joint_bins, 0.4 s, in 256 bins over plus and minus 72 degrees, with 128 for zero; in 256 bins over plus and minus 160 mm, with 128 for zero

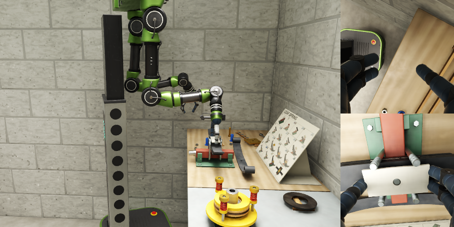R joints 13 -9 106 -39 -99 -90, 376 -357 975, 1 2 -100, 33 94 2, 85, tips 0 -52 145, 12 50 147, -12 50 146. L joints -23 -13 116 -24 -72 -159, 411 151 1016, -5 19 -98, 100 2 -5, 54, tips 0 36 145, 12 -35 147, -12 -35 147. Torso joints 830. Base. Camera -249 -1615 1435, 28 93 -23, 96 -28 1

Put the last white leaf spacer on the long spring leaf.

128 128 125 128 130 130 140 128 128 128 128 128 128 128 128 128 128 128 128 128 128 128 110 128 128 128 128 128 128 128 128 128 128 128 128 128
